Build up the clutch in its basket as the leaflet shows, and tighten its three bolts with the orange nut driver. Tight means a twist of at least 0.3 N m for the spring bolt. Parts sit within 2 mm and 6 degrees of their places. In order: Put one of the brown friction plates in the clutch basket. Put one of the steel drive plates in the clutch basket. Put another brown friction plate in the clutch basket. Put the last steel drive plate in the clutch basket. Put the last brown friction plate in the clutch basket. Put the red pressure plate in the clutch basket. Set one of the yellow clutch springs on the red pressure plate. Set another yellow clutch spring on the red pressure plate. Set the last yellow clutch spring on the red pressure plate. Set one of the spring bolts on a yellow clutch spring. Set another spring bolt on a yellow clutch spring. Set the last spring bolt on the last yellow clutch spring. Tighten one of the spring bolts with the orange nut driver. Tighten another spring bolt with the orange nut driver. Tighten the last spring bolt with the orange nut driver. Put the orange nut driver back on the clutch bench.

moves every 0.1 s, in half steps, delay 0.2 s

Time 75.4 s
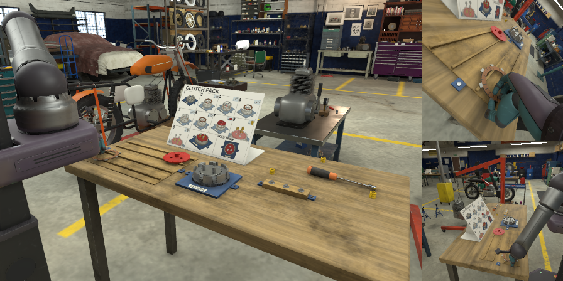C519 R378617538500600500593500464006t518531606i518562607m507543571r490541563l479540557e351491498

Rm500500497l500500498
hold
hold
R501498498
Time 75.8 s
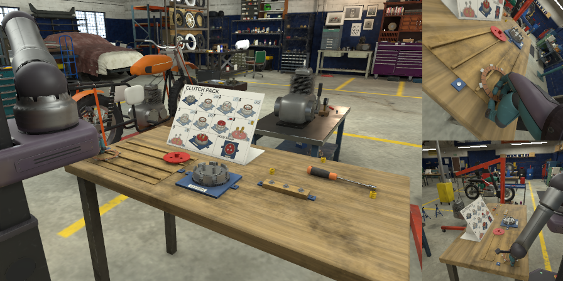C519 R378617538500600500593500464006t518531606i518562608m507543567r490540560l479540554e351491498

R501494498
R501488498
R501482498m500501501r500501500l500501500
R501474496
R501466496
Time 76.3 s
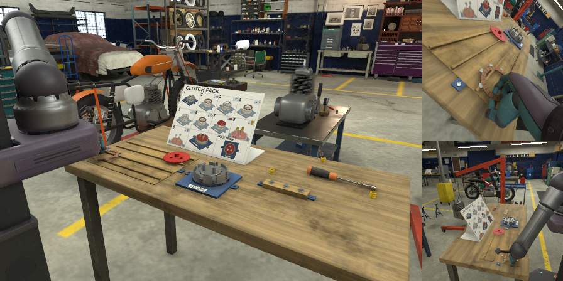C519 R378616538500600500593500464006t518532606i518562608m507543566r490540560l479540554e351490498

R501458496e512468489
R501454498
R501458498
R501468498
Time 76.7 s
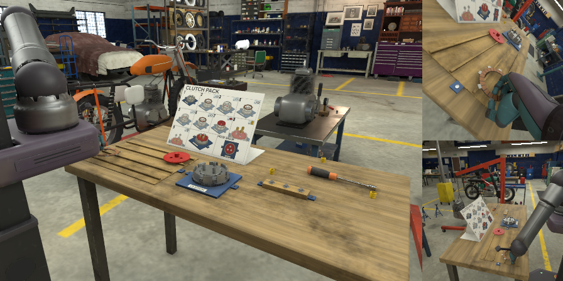C519 R378612538500600500593501464006t518532606i518562609m507544567r490541560l479541554e352486496

R501480498
hold
hold
hold
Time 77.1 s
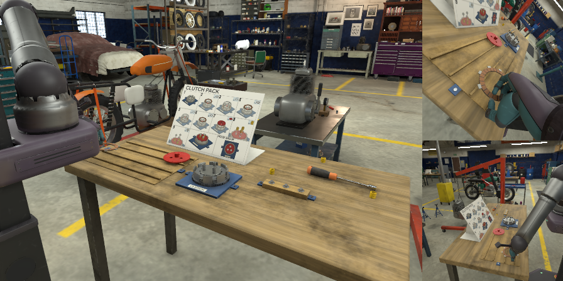C519 R378606538500600500593501464006t518532606i518562609m507544567r490541560l479541554e354482495

hold
R519494491502504501500
R542490483502510499500
R581484472507518498500
R614478461513526498500
